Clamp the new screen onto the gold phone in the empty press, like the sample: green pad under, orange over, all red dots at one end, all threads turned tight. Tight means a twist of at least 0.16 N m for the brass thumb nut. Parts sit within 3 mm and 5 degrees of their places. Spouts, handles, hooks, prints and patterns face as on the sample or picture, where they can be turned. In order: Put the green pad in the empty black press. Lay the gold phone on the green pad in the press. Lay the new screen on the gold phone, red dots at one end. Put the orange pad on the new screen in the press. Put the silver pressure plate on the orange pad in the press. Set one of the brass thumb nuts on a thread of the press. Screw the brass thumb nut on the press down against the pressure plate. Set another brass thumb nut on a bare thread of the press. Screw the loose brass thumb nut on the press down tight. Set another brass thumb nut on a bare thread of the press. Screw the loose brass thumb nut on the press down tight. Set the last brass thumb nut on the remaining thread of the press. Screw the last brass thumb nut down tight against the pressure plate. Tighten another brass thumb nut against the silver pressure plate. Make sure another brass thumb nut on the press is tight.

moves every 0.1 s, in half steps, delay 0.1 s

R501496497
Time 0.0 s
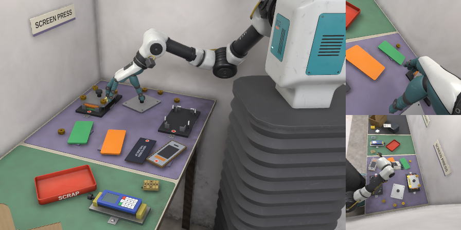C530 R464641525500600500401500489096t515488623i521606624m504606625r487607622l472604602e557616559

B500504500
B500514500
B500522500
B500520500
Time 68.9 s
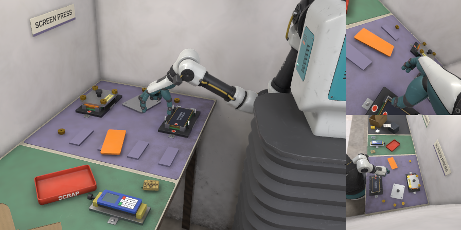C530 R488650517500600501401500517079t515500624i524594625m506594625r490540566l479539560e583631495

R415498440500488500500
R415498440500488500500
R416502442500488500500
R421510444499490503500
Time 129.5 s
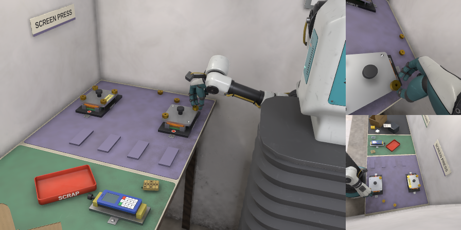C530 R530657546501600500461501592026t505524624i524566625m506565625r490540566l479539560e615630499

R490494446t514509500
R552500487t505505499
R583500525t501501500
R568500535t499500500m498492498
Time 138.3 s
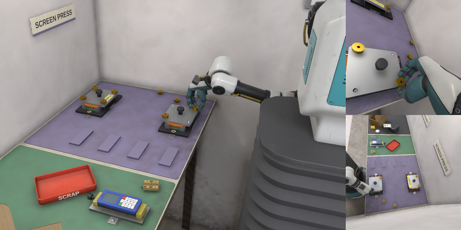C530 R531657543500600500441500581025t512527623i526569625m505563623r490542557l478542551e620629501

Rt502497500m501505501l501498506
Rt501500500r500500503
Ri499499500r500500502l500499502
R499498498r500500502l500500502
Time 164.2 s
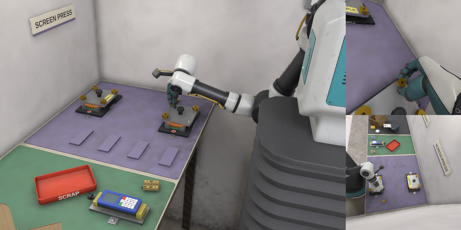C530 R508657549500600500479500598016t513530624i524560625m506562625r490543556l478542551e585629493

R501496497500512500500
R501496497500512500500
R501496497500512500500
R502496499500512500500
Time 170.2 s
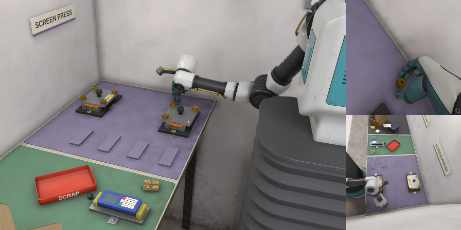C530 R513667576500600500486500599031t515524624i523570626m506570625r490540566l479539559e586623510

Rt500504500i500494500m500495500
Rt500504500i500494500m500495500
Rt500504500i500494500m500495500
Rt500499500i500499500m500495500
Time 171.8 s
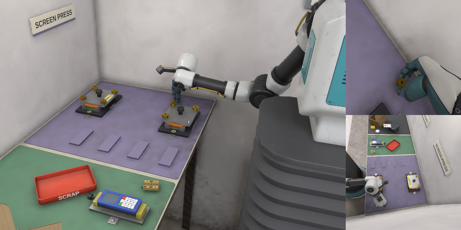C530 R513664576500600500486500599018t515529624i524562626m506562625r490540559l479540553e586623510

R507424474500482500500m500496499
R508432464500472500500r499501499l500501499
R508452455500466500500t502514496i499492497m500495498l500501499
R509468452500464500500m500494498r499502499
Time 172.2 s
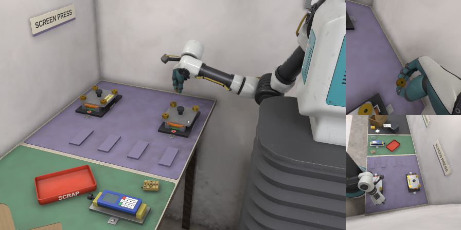C530 R514650570500600500470499595018t515529624i524562626m506562625r490541557l478541551e591623513

R508476451500464500500
R508484451499464498500t502514496
R509490452498464501500
R509492452498464501500
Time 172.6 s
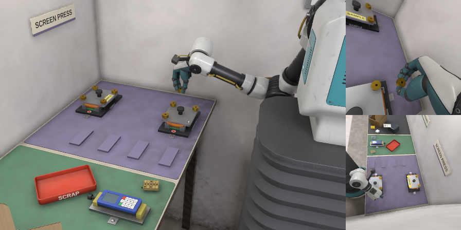C530 R516646559500600500442500582018t515529624i525561625m507562625r490543556l478542551e602624514

R509494452500462500500
R507496453500464500500
R509498452500464500500
R508498451500464500500
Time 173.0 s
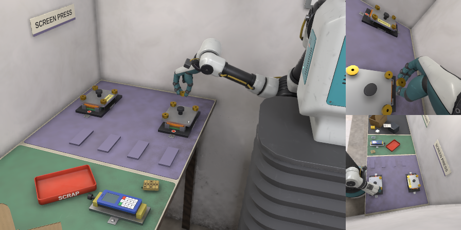C530 R518646549500600501422499562018t515529624i525561625m507562625r490543556l478542551e611624514

R506498452498464501500
R507498453497464499500
R507498453499464498500
R508498451500464500500
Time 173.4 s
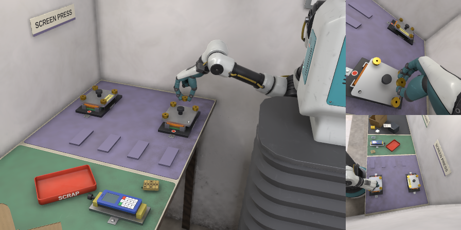C530 R520646539500600500408500539018t515529624i525561625m507562625r490543556l478542551e617623515

R508498451500462500500
R507500453500464500500t503514496m499494497
R507504453498464501500
R507506453498466501500
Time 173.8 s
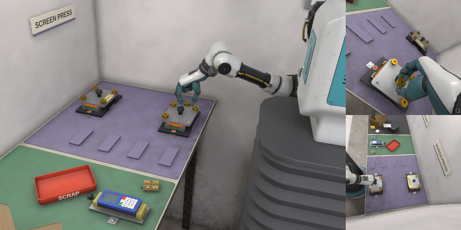C530 R521646530500600500401500515017t516529624i525561625m506562625r490543556l478542551e620622515

R506508456500466500500
R505512461500470500500
R504518469499478498500
R502522478499486498500
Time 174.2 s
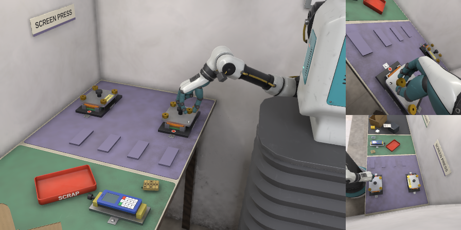C530 R523650520500600500401500490017t516529624i525561625m506562625r490543556l478542551e622623512

R501522488500492500500
R500514496
hold
hold
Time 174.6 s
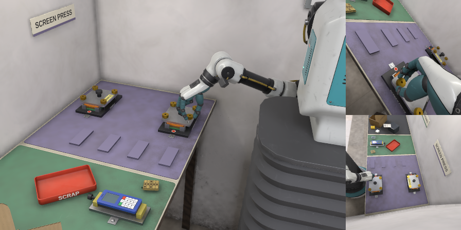C530 R523654519500600500401500486017t516529624i525561625m506562625r490543556l478542551e623625510

hold
hold
hold
R495498498
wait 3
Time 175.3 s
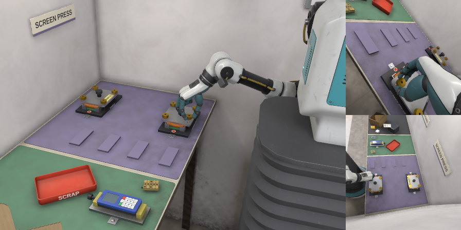C530 R523654519500600500401500486017t516529624i525562626m506562625r490543556l478542551e622625510

hold
R499500498
R499504498
R499508498
R501508497
R501508497
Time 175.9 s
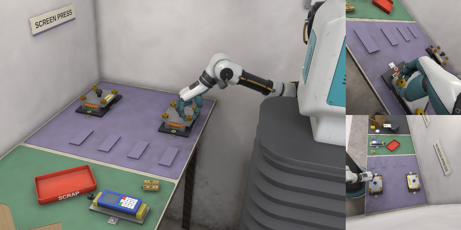C530 R523656519500600500401500486017t516529624i525562626m506562625r490543556l478542551e622625509

R499506498
Rt500514496i497491497m500495498
hold
hold
R499500498500540500500t502522492i498487496m500492497
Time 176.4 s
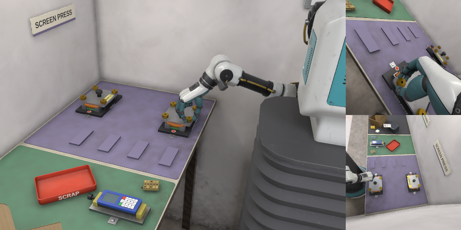C530 R523656519500600500401500486017t516529624i523562625m506562624r490543556l478542551e622626508

R499500498500578500500t502525491i498486495m500490496
R499500498500562500500t501511497i499494498m500496498
R499500498502526499500t500499500i500501500m500501500
Rt501496500i500503500m500503500
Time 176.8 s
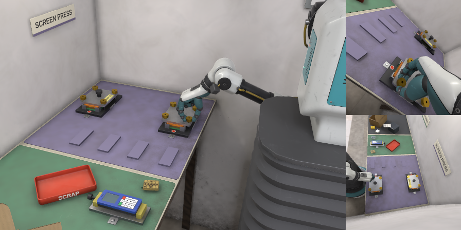C530 R523656519499600500403499525018t515530624i524562625m506562625r490543556l478542551e619632491

Rt501495500i500505500m500504500
Rm500504500
Rt500498500
Ri500503500m500502500r500500503l500498504
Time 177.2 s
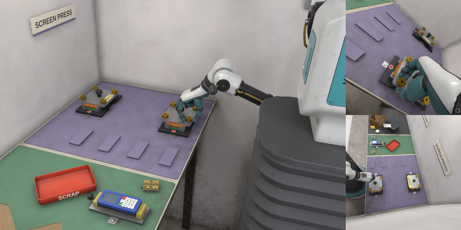C530 R523657519500600500403500526026t515525624i524566625m506566625r490543556l478542551e619632491

R496496497i500502500r500499504l500499503
R483496484r500498507l501498506
R468498465m500501501r500499504l501500503
R491498462r500501503l500500503
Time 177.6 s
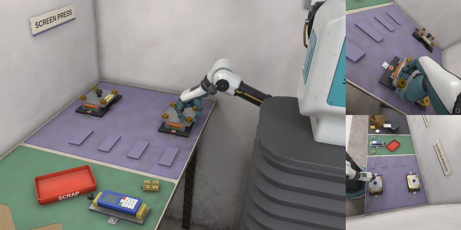C530 R521656517500600500403500526030t515524624i524569626m506568625r490541562l478540556e613634484

R530498475r500500502l500500502
R546498519r500500502
R537498567
R510500576499500498500t500503500i500498500m499494498r500499502l501499501
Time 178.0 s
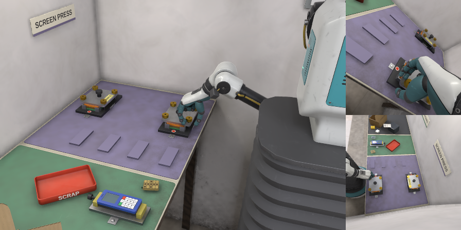C530 R525656514499600500403499526032t515524624i524569626m507573627r490541564l478540558e620633485

R477500550t501513497i498489497m499488496r500499500l501500500
R454498494t502523493i498484496m499487495r500500497l501500497
R455496435t503529489i498484495m499491496r500500497l501500497
R481498420t502518493i499490497m500494498r500500497l501500497
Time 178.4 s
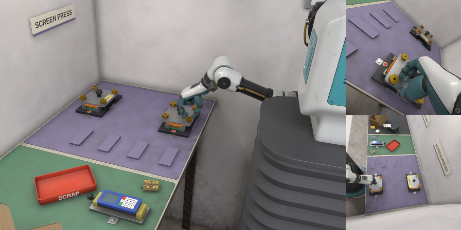C530 R521657523500600500403500526007t510537621i523560623m506558622r490541563l479539557e615633490

R517496437t511488505i501509503m501509504r500499503l500500502
R538496478t521480509m501512505r500499503
R542500524t527476510m500508503r500500502l500500503
R526510559t522479507r500500502l500500502
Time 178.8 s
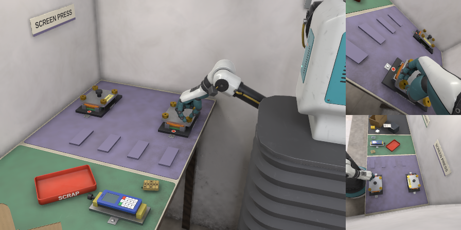C530 R524655517499600501403499525017t507536622i523564625m507571627r490540565l479539558e621632490

R489508557t507493501m500495499
R464506521t497503499i499492499m500497499r500500501
R456498458t494506499m500497499
R474496419t496505499i500499500
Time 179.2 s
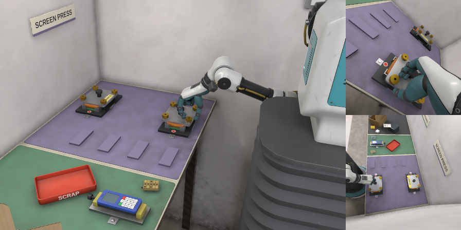C530 R521657524500600499403500525028t517524625i524566625m506567626r490540566l478539560e616632492

R511494431i500501500
R537496476t506511499i500501500
R542500537t501503500
R529500577
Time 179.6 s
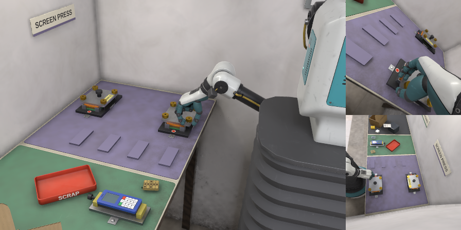C530 R524656514499600500403500526024t516528624i524566625m507570626r490540566l478539560e621632488

R499502568t499499500m499491498
R466500531i498492499
R454494468m500499500
R462496423m499506502
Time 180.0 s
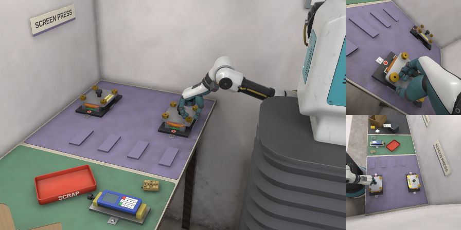C530 R522657525500600500403500525021t515528624i524566625m507562624r490540566l478539560e617631494

R498498427
R531496459t510509500m500501500
R542500521t503504500
R534500570t501501500
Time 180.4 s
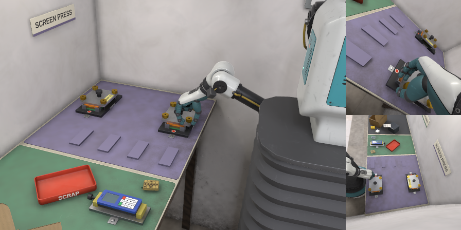C530 R523657513500600500403500526024t515527624i524565625m506566625r490540566l478539560e616634481

R508500577t499500500
R475502547m499492498
R455498487i499495499m500498500
R457496430i500499500
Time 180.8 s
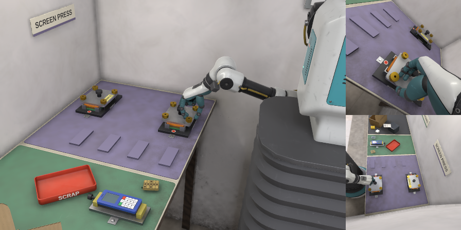C530 R523657525500600499403500525020t515528625i524566625m507560623r490540566l478539560e618631496

R486498421m500504501
R522496448t509507499i500501500
R542498503t504505499
R538498559t501501500
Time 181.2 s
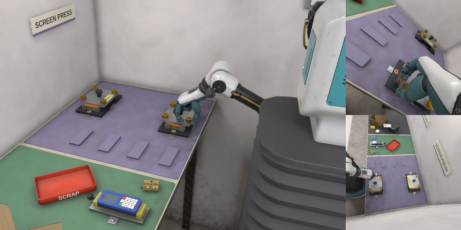C530 R522657513500600500403500526024t514527625i524565626m506566625r490540566l478539560e615634481

R516500579
R484502556m499490497
R461500507i499493499m500497499
R456496446i500498500
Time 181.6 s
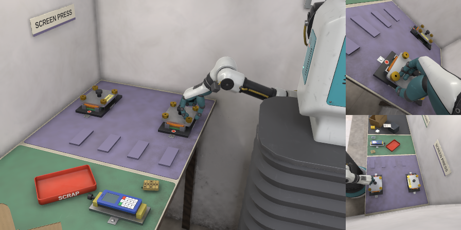C530 R524657525500600499403500525021t515528625i524567625m507560623r490540566l478539560e620630498

R474496419m499504502
R512496435m500502501
R537498485t505508499
R541500544t501502500
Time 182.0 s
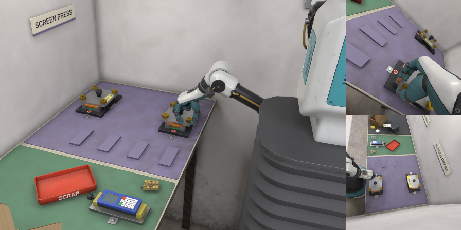C530 R522657513500600500403500526024t515527625i524565626m506566626r490540566l478539560e618634482

R526498577
R495500564m498491498
R465502525
R454496463
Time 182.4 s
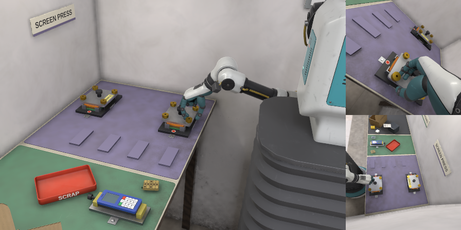C530 R524657525500600499403500525022t515528625i524567626m507562625r490540566l478539560e621629499

R464496422m500506501
R501498428m500502500
R532496466t508509499
R543498527t502503499
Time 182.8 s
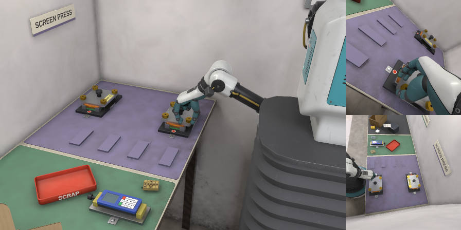C530 R522657513500600500403500526024t514526625i524566626m506566625r490540566l478539560e617634481

R533498573
R517500572
R500502543t499499500m500494498
R489498514i498494498
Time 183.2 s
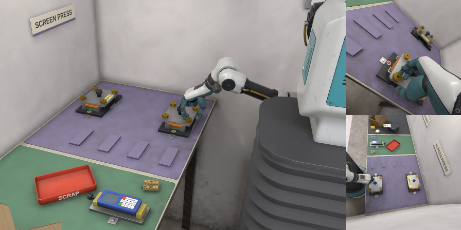C530 R527657524500600500403500525026t516528624i525571626m506567625r490540566l478539560e625628501

R491496500i500499500m500502501
hold
Rm499504501
Rt500498500i500503500m499506501
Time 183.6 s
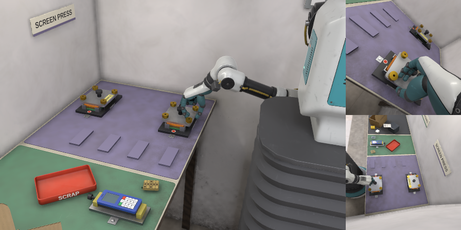C530 R526657525500600500403500526022t515527624i524566626m507563625r490540566l478539560e625628502

R492500497500490500500t500497500m499509501
R484500490500474500500m499510502
R482500478500464500500m500510502
R486500464500462500500m500501500
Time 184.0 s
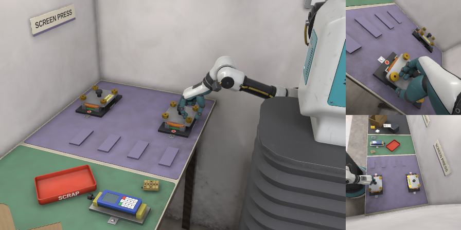C530 R525657525500600500401500516029t515525624i524568626m506570626r490540566l478539560e624627504

R492498468500446500500m501497499
R498496483500426500500
R500496496499414498500m500497500
R498498501499412498500
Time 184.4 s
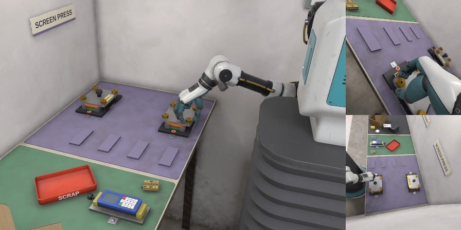C530 R523657519500600500403500475030t515524624i524568626m506570625r490540566l478539560e622624512

R498498501500412500500m500499500
R499496498498412501500
R499494498498438501500
R499496498498472501500
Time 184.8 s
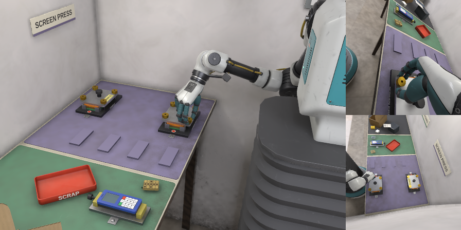C530 R523657519500600500439500421029t515524624i524568626m506569625r490540566l478539560e611619521

hold
hold
hold
R499496498
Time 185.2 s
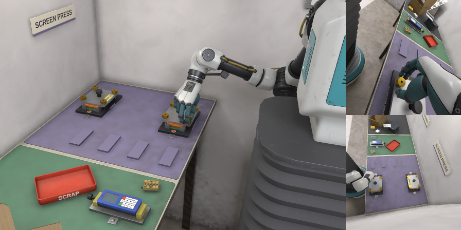C530 R523657519499600499450499414029t515524624i524568626m506569625r490540566l478539560e608619522

Rt500504500i500494500m500495500
R499498498502502499500
Rt500504500i500494500m500495500
R501498497500502500500t500504500i500499499m500495500
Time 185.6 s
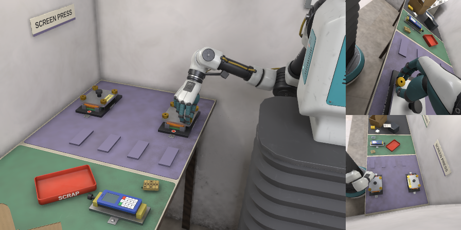C530 R523657519500600500449500414021t515528624i524565626m506564625r490540566l478539560e608619521

R501498497500502500500t500504500m500495500
Rt500501499i499497499m500499499
R500498500500510500500t502513496i498490498m499494497r500501498l500500498
R500498500500536500500t503523492i498485496m499489494r500500497l501500497
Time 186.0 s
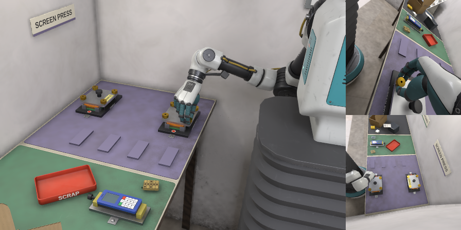C530 R523657519500600500446500416019t515529624i524564626m506562625r490540566l478539559e609619522

R499496498500556500500t503523492m499488495r500500497
R501496497500550500500t503526490i497484494m500488494r500500497l501501497
R499496498500538500500t505526490m500488494r500500497
R499496498500532500500t506522492i497486495m500489495r500500497l500500498
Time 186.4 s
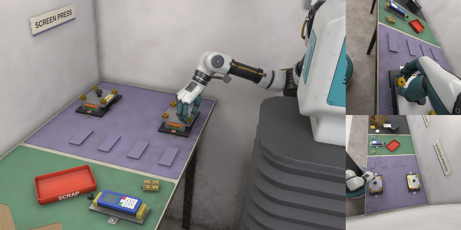C530 R523657519500600499420500440016t512531623i524562625m506561625r490540562l479540555e617619520

R499496498503532501500t508525491i497485495m499488495r500500497l500500498
R499496498503532501500t509528488i497483494m499486494l500500498
R499496498500532500500t509531487i496482493m499486493r500501497l500501498
R499498498500532500500l500501498
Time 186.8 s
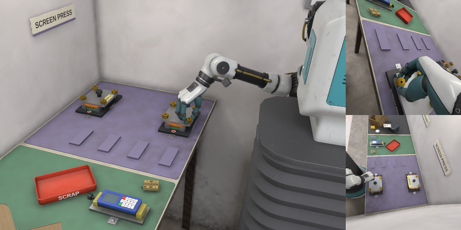C530 R523657519500600500409500459015t512531623i525562625m506560625r490540559l479540553e620621517

R499496498500532500500
R499496498500532500500t510531487m500487494r500501499l500501499
R499498498502532499500
R499496498502532499500
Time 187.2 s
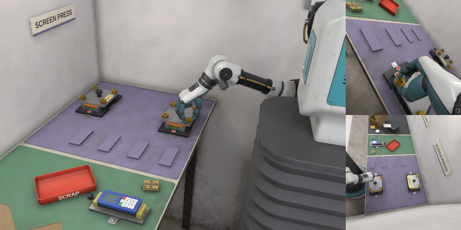C530 R523657519500600499401500485015t512531624i524562625m506560624r490541557l478542551e622625509

R499496498500532500500r499501499l500500499
R499496498500532500500
R498496496502532499500
R498496496502532499500
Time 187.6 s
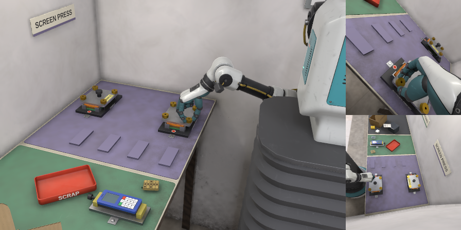C530 R523657519500600499400500509015t511531624i524562625m506560624r490542556l478542551e621630499

R498496496500532500500
R499496498500532500500t512531486r500501500
R499496498502528499500
R496496497502522499500
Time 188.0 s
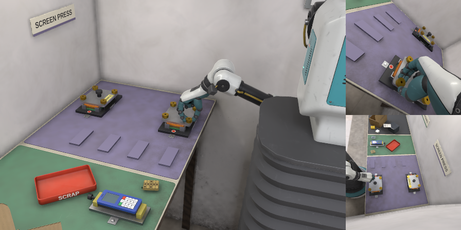C530 R523657519500600500405500531015t511531623i524562625m506560624r490543556l478542551e618633488

R496496497500516500500
R499496498500512500500t514531486
R499496498500510500500
R496496497502510499500
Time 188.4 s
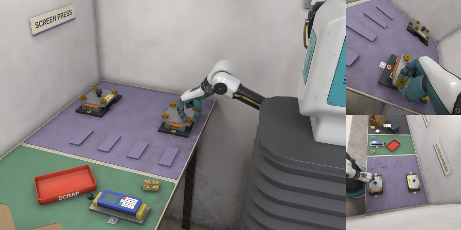C530 R523657519500600499408500540015t512531623i524562625m506560624r490543556l478542551e616633484

R496496497502512499500
R498496496500512500500
R496496497500510500500
R496496497500510500500
